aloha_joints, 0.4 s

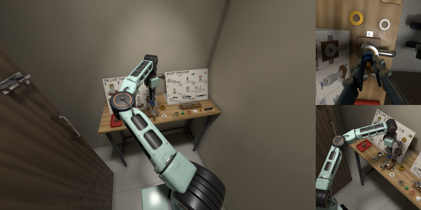R joints -38 76 -94 69 -102 -99 36, 634 31 173, 0 1 -100, -93 -36 0, 21. Torso joints 369. Base. Camera 2 118 672, 73 -15 -67, -20 -98 0
[-0.660, 1.324, -1.638, 1.203, -1.777, -1.727, 0.634, 0.15, 0.369, 0.000, 0.000, 0.000]

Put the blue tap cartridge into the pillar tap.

[-0.673, 1.356, -1.612, 1.239, -1.759, -1.681, 0.620, 0.00, 0.369, 0.000, 0.000, 0.000]
